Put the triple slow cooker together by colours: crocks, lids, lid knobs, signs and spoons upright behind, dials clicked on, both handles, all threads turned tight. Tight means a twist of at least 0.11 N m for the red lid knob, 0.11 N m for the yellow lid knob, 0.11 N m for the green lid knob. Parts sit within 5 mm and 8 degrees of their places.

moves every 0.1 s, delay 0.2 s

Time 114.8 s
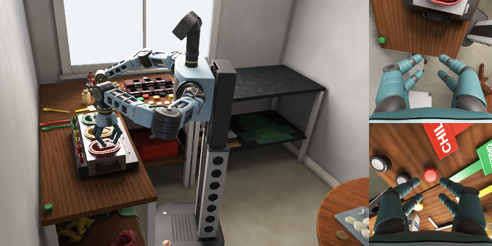C529 R385746709500600500401500515040t518471631i519527631m481527631r481473631e454658714 L430687533501600500586499551030t518523631i519476631m481477631r481523631e492637488

R501511500
R501505500
hold
hold
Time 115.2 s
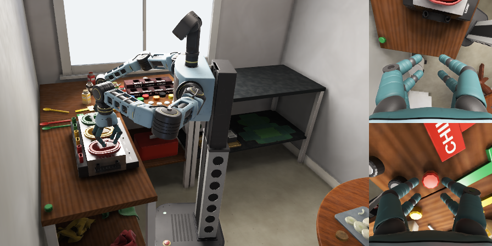C529 R385751709501600500401501515042t518471631i519529631m481529631r481471631e453660712 L430687533501600500586499551030t518523631i519476631m481477631r481523631e492637488

hold
Rt500506500i500493500m500494500r500506500
Rt500512500i500488500m500488500r500512500
Rt500509500i500492500m500491500r500508500
Rt500510497i500483495m500483495r500516495
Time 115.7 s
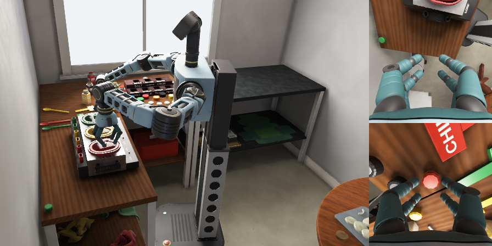C529 R385751709500600500401500515037t518473631i519526631m481527631r481473631e453661712 L430687533501600500586499551030t518523631i519476631m481477631r481523631e492637488

Rt500522489i500463480m500466481r500534482
Rt500534479i500449460m500454463r500546463
R501498500t500536478i500449457m500462466r500538466
R501492500t500536478i500447455m500466470r500534469
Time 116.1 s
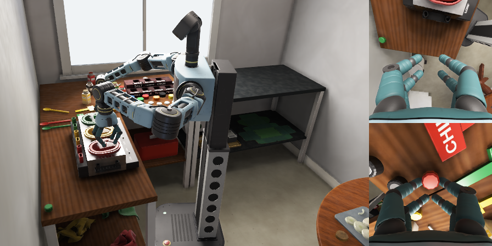C529 R385751709500600500401500515024t518480629i519521631m481505625r481495625e453661712 L430687533501600500586499551030t518523631i519476631m481477631r481523631e492637488

R501483500r500534471
R501471499
R501460499t501535479r500534470
R502448499500498500500
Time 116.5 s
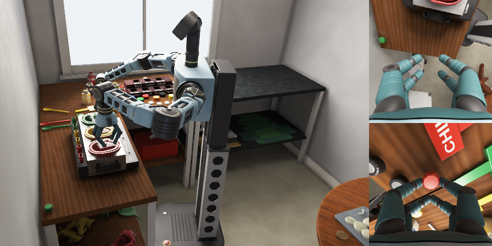C529 R385748709500600500401500515023t518481629i519521631m481504625r481495625e454660713 L430687533501600500586499551030t518523631i519476631m481477631r481523631e492637488

R502439500500496500500e509471513
R501431499500494500500
R501428498499494499500
R503428492500493499500
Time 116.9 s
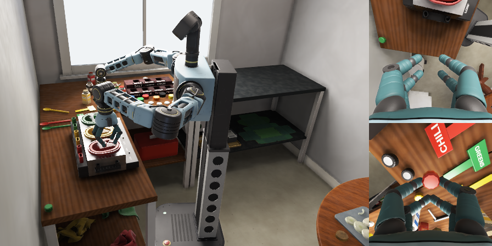C529 R385729709500600500401499512023t519481629i519521631m481505625r481496625e458650719 L430687533501600500586499551030t518523631i519476631m481477631r481523631e492636488

R504430484500492499500
R506437470500491500500
R509447456500491499500
R511463443500490499500
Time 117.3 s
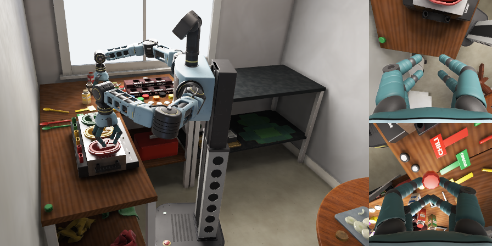C529 R386707705500600500400500504023t519481629i519521631m481505625r481496625e461642721 L430687533501600500586499551030t518523631i519476631m481477631r481523631e492636488

R513477434500490499500
R513489429500490499500e486492487
R513495426499490500500e483493484
R514499425499489500500e480492480
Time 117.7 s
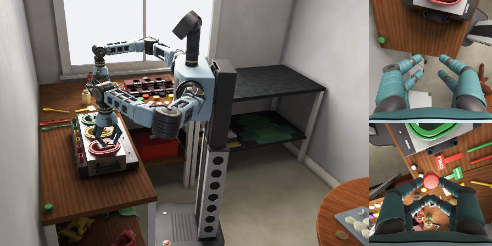C529 R390697689500600501400500494023t519481629i519521631m481505625r481496625e460639721 L430687533501600500586499551030t518523631i519476631m481477631r481523631e492636488

R514500425499489500500e478494477
R515500426499489499500
R514500426499489499500
R514500427499489500500t499535480i501447454
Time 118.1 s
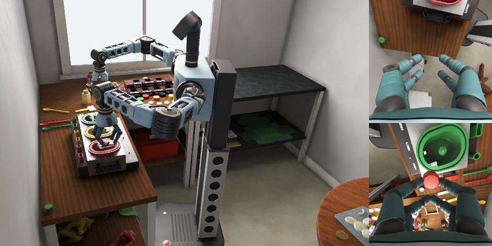C529 R394697665500600501402500483023t519481629i519521631m481505625r481496625e455637715 L430687533501600500586499551030t518523631i519476631m481477631r481523631e492636488

R514500426499490500500
R514500427499490500500
R514499427499490500500
R514499427499490500500e478497451
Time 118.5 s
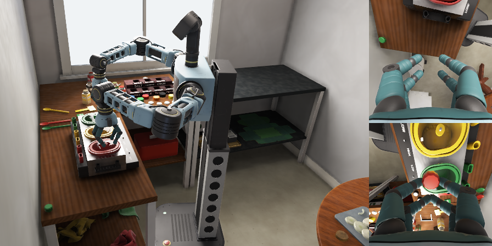C529 R400697639500600501405500470023t518481629i519521631m481505625r481496625e445636701 L430687533501600500586499551030t518523631i519476631m481477631r481523631e492636488

R514500427499491500500e480497446
R514500428499492500500
R514500428499492500500
R513499431499493500500
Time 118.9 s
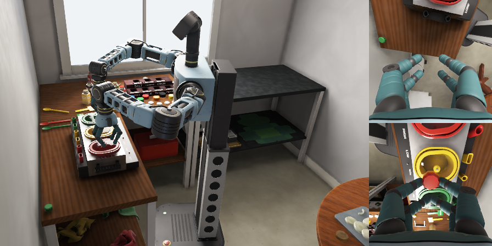C529 R405697616500600501408501460023t518481629i519521631m481505625r481496625e439635684 L430687532501600500586499551030t518523631i519476631m481477631r481523631e492637488

R513500434499494500500
R511504443
R509508453499497501500
R506512469
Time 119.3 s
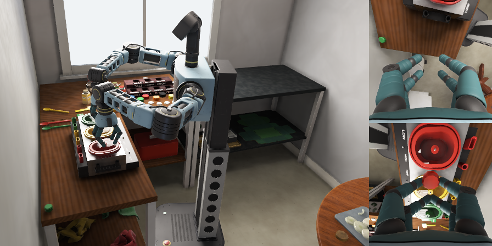C529 R410697594501600501411501454023t518481629i519521631m481505625r481496625e437636665 L430687532501600500586499551030t518523631i519476631m481477631r481523631e492637488

R504514484
R502511494
hold
hold
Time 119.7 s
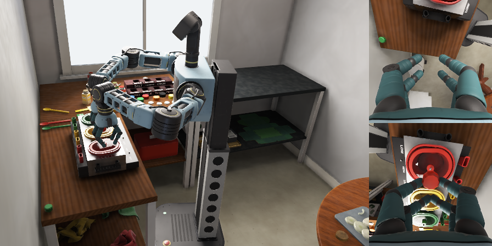C529 R412701586500600500412500452023t518481629i519521631m481505625r481496625e438638658 L430687532501600500586499551030t518523631i519476631m481477631r481523631e492637488

Ri501447453
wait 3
R501499502
R501499503
hold
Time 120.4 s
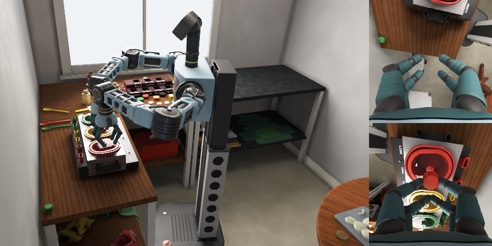C529 R412702585500600500412500452023t518481629i519521631m481505625r481496625e438639657 L430687532501600500586499551030t518523631i519476631m481477631r481523631e492637488

hold
hold
R502505501501500500500
R502511501
R502520501
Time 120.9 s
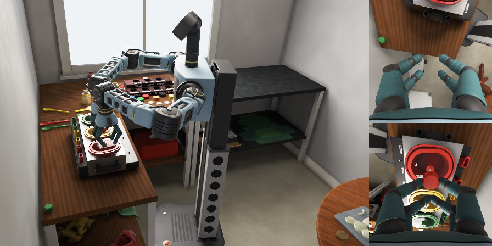C529 R412702586500600500412500452023t518481629i519521631m481505625r481496625e438639658 L430687532501600500586499551030t518523631i519476631m481477631r481523631e492637488

R502525501501500501500
R502525501
R503522501501500501500
R502517501
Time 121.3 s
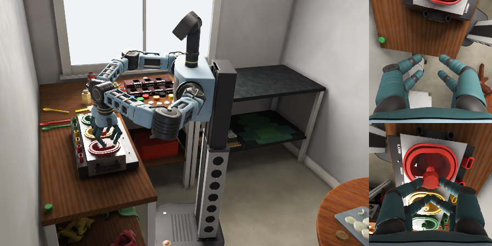C529 R412708586500600501412501452023t518481629i519521631m481505625r481496625e438642657 L430687532501600500586499551030t518523631i519476631m481477631r481523631e492637488

R502515501
R501513501
R501511502
hold
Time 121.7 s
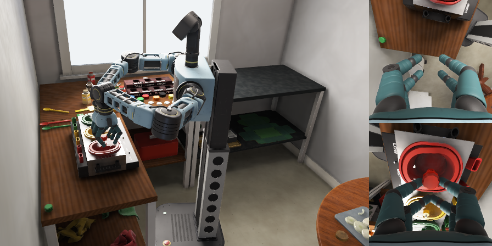C529 R412714586499600502412500452023t518481629i519521631m481505625r481496625e438645656 L430687532501600500586499551030t518523631i519476631m481477631r481523631e492637488

Rt500534481i501448452
hold
hold
hold
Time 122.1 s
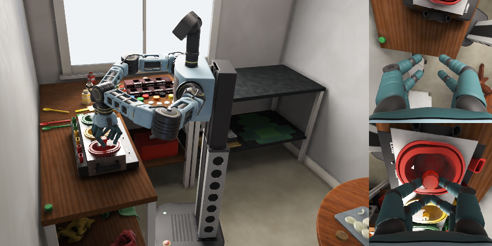C529 R412717586499600502412500452024t518480630i519520631m481505625r481496625e438645656 L431687532501600500586499551030t518523631i519476631m481477631r481523631e492637488

R503501502501511500500
R506502502501525500500
R509502503500545500500
R511502502500560499500e500497499
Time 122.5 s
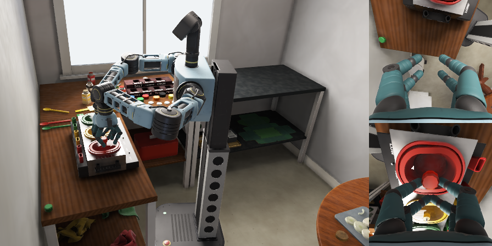C529 R412717586499600502408500461023t518480630i519520630m481505625r481496625e438645656 L431687532501600500586499551030t518523631i519476631m481477631r481523631e492637488

R513502500500570499500
R513502498500575499500
R512502495500577500500
R510502493500577499500
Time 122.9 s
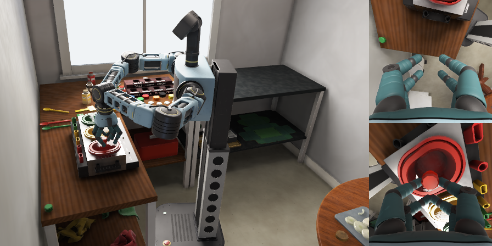C529 R416717586501600502405500530023t518480630i519520630m481505625r481496625e438644656 L431687532501600500586499551030t518523631i519476631m481477631r481523631e492636488

R508502491500577499500
R505501490500577499500
R503502489500577500500
R500502488500577500500e503496487
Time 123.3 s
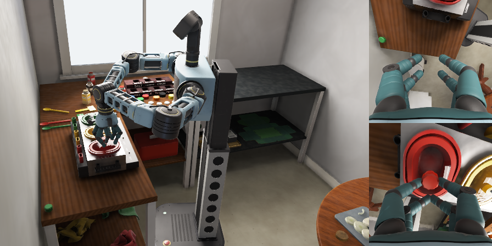C529 R419717584502600501450501587023t518480630i519519630m481505625r481496625e438643656 L431687532501600500586499551030t518523631i519476631m481477631r481523631e492636488

R498502489500577500500
R495502490500577499500
R492501491499578499500
R490501493499578500500
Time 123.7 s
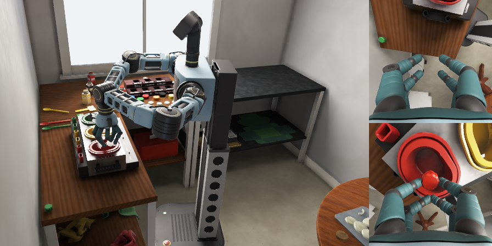C529 R419717579502600499542500591023t518480630i519519630m481505625r481496625e439642651 L431687532501600500586499551030t518523631i519476631m481477631r481523631e492636488

R489502496499578500500
R488502498500577500500
R488502501500577500500
R487502504500577500500
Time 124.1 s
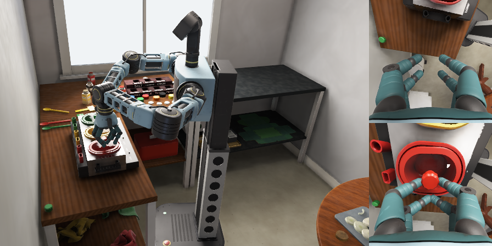C529 R416717576500600498596500528023t518479630i519519630m481505625r481496625e440641648 L431687532501600500586499551030t518523631i519476631m481477631r481523631e492636488

R488501507500577501500
R489501510500577501500
R491501512500578501500
R493502512499576501500e501492501
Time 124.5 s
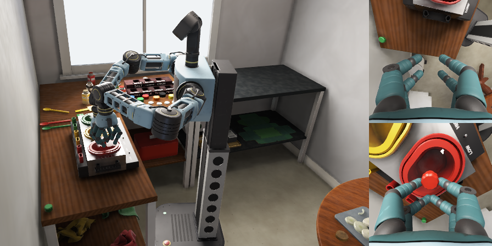C529 R412717577499600499590500456023t518480630i519519630m481505625r481496625e440641646 L430687532501600500586499551030t518523631i519476631m481477631r481523631e492636488

R496502512499566501500
R498501510500552500500
R500501507500533500500
hold
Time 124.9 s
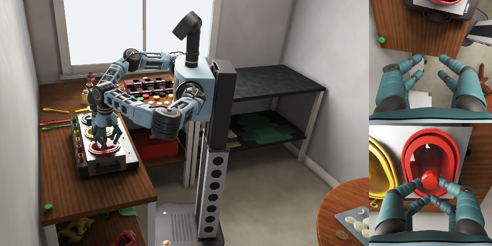C529 R409717580498600499531500405023t518480630i519519630m481505625r481496625e441638647 L430687532501600500586499551030t518523631i519476631m481477631r481523631e492636488

hold
hold
hold
hold
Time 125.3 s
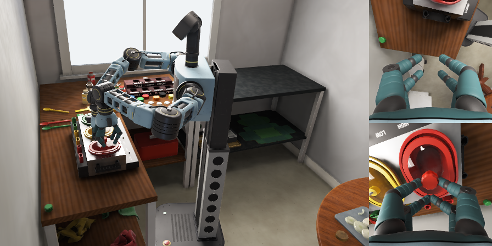C529 R409717581498600500510500401023t518480630i519519630m481505625r481496625e441637647 L430687532501600500586499551030t518523631i519476631m481477631r481523631e492636488

Rt501520492i500468483m500480487r500520487
Rt500501500i500501500m500499500r500499500
Rt500498500i500502500m500502500r500498500
Rt500496500i500504500m500504500r500496500
Rt500492500i500506500m500513502r500487502
Rt500491501i500507500m500516504r500484504
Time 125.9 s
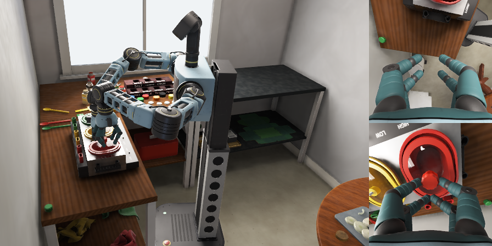C529 R409717581498600500510500401029t518477630i519522630m481507626r481493626e441637647 L430687532501600500586499551030t518523631i519476631m481477631r481523631e492636488

Rt500495501i500505500m500516504r500484504
Rt500500501m500512503r500488503
R501498501500494500500m500508502
R502496498500483500500r500495501
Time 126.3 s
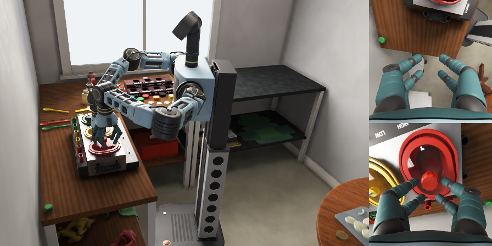C529 R409717581498600500510500401043t518469631i519528631m481522629r481478629e441637647 L430687532501600500586499551030t518523631i519476631m481477631r481523631e492636488

R503495496500465500500m500503501
R504496493500447500500t501500500i500500501
R506497492500434500500
R508498491500427500500
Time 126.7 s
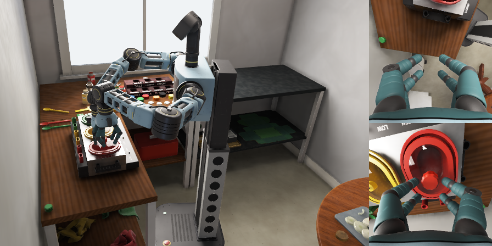C529 R409716580498600500533501406041t518472631i519529631m481528631r481472631e441638647 L430687532501600500586499551030t518523631i519476631m481477631r481523631e492636488

R511499493500424500500
R512500495499423500500
R513500498499423500500
R514500501499422500500
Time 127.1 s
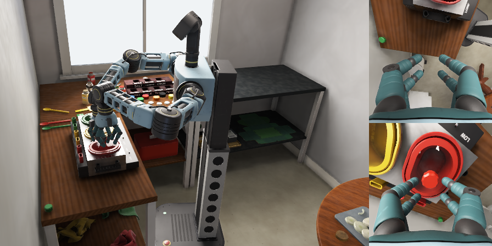C529 R411716577499600499586500448041t519471631i519529631m481528631r481472631e441639647 L430687532501600500586499551030t518523631i519476631m481477631r481523631e492636488

R514499503500422500500
R513499505500422500500
R511499508500423500500
R510500510500423500500
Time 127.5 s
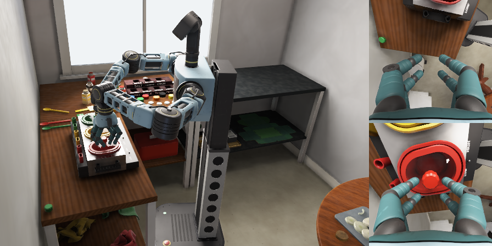C529 R416716577501600498591500542041t519471631i519529631m481528631r481472631e440641649 L430687532501600500586499551030t518523631i519476631m481477631r481523631e492636488

R508500512500423500500
R505499513499423500500
R503499513499423500500e498500509
R500499514500423500500
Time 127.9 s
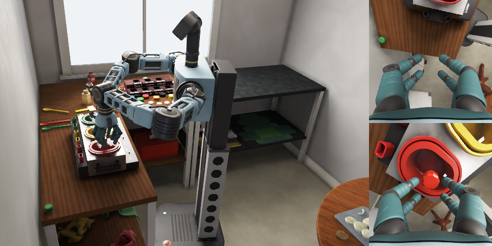C529 R419716580502600499528500596041t519471631i519529631m481528631r481472631e438643653 L430687532501600500586499551030t518523631i519476631m481477631r481523631e492636488

R498500513500422500500
R495500512500422500500
R492500510500423500500
R491499508500423500500 L501499501
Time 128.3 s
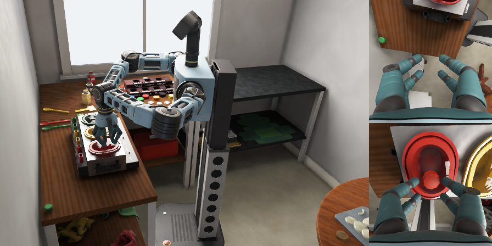C529 R418716584502600501445500584041t519471631i519529631m481528631r481472631e438643656 L430687532501600500586499551030t518523631i519476631m481477631r481523631e492636488

R491499506500429500500
R492499505500440500500
R494500503500458500500
R497500502500476500500
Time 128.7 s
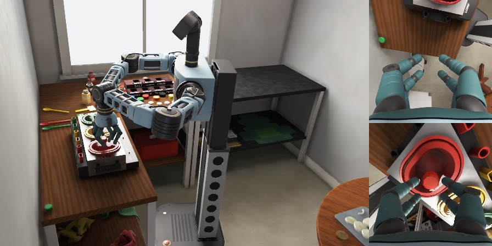C529 R415716586501600502401501516041t519471631i519529631m481528631r481472631e438644656 L430687532501600500586499551030t518523631i519476631m481477631r481523631e492636488

hold
hold
R501499501
hold
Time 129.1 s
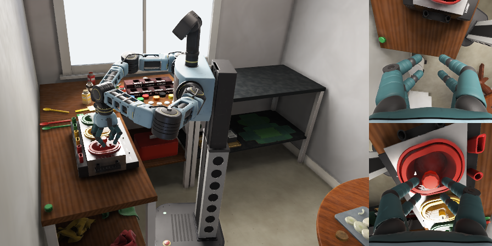C529 R414716587500600503401501488041t519471631i519529631m481528631r481472631e438645656 L430687532501600500586499551030t518523631i519476631m481477631r481523631e492636488

Rt500506500i500493499m500494500r500505500
Rt500505499m500494499r500505499
Rt500517495i500474491m500475492r500525492
Rt500505500i500495500m500495500r500504500
Rt500498501i500502501m500498501r500502501
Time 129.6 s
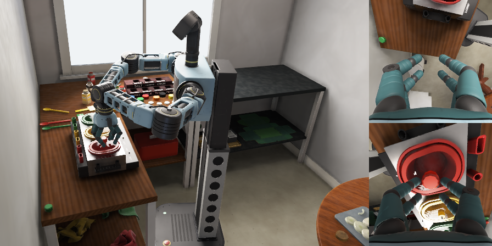C529 R414716586500600503401501487031t519476631i519524631m481524631r481476630e438645656 L430687532501600500586499551030t518523631i519476631m481477631r481523631e492636488

Rt500504499i500492498m500498500r500501501
Rt500521491i500468484m500474486r500526487
Rt500534481i500452466m500457467r500543468
R501500501500502500500t500536478i500450459m500459464r500542464
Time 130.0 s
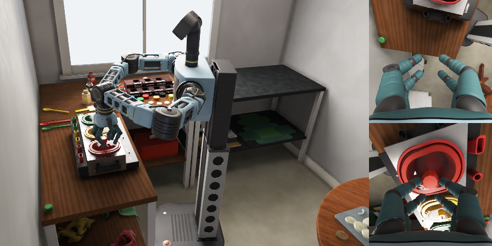C529 R414716587500600503401501488027t519478630i519521631m481515629r481484629e438645656 L431687532501600500586499551030t518523631i519476631m481477631r481523631e492636488

R503500501500512500500t499537478i500449458m500465469r500535468
R506501501500525500500t499536479m500466470r500535469
R509501500500545500500
R511501498500561500500
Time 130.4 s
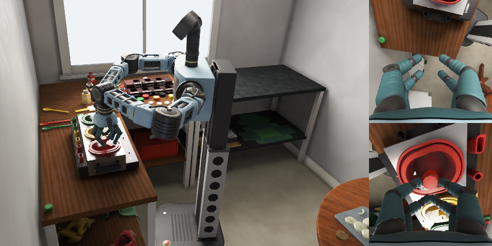C529 R414716586500600503400501491024t519480629i519520630m481503624r481494625e438645656 L430687532501600500586499551030t518523631i519476631m481477631r481523631e492636488

R511501496500571500500
R511501493500576500500e501497493
R509501491500578500500e502496493
R507501490500578500500e502496491 Le500499500
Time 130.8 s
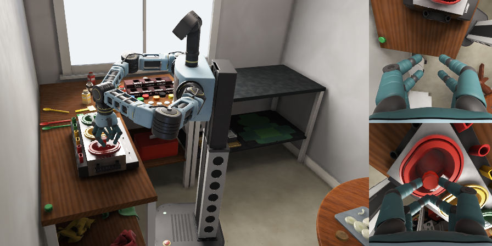C529 R417716586501600502417500556024t518480629i519520630m481503625r481494626e438644656 L431687532501600500586499551030t518523631i519476631m481477631r481523631e492636488

R504501489499578500500e502496491
R502501488499578500500e502497489
R499501488499579500500
R496501489499579499500
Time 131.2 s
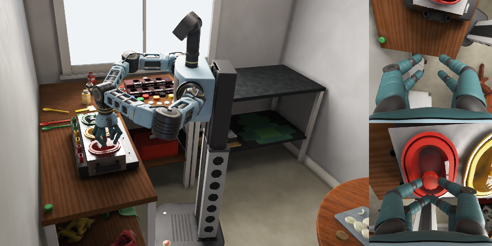C529 R419716582502600500488500599024t518480629i519520630m481503625r481494626e438642653 L431687532501600500586499551030t518523631i519476631m481477631r481523631e492636488

R494501490499579500500
R492501492500578500500
R490501494500578500500
R489502497499578500500
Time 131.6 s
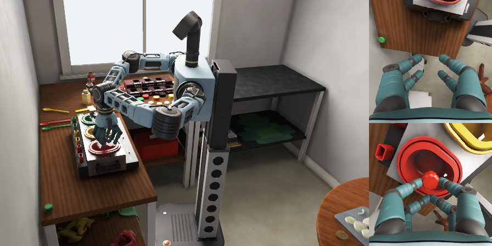C529 R418716579502600498561500580024t518480629i519520630m481503625r481494626e439642650 L431687532501600500586499551030t518523631i519476631m481477631r481523631e492636488

R488502500499578500500
R488502502499578501500
R489502505500578501500
R490502508500579501500
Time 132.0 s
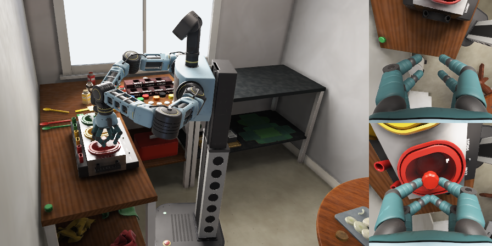C529 R414717577500600498600500495024t518480629i519520630m481503625r481494626e440641647 L431687532501600500586499551030t518523631i519476631m481477631r481523631e492636488

R491502510500579500500
R493502512499577501500t501535479i499449457m500466469
R496502511500566501500
R498501510500553501500i499449457e501491500
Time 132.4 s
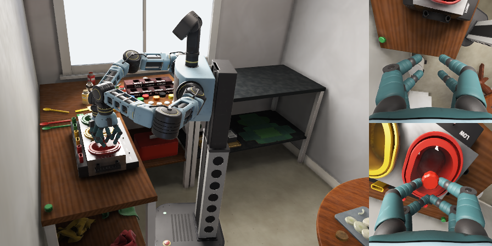C529 R410717579499600499560500420024t518480629i519520630m481503625r481494626e440639647 L431687532501600500586499551030t518523631i519476631m481477631r481523631e492636488

R499502507500533500500i499449457e501495499
Ri499449457
Ri499449457
R501502502500502501500i499449457
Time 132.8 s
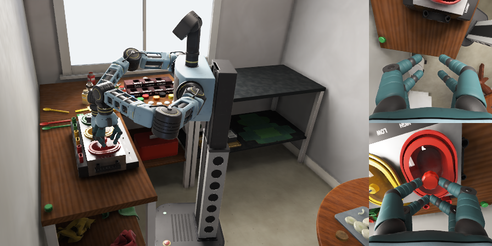C529 R409717581498600500509500400024t519480629i519520630m481503625r481494626e441637648 L431687532501600500586499551030t518523631i519476631m481477631r481523631e492636488

Ri499449457
Ri499449457
Rt500535480i499449457
Ri499449457
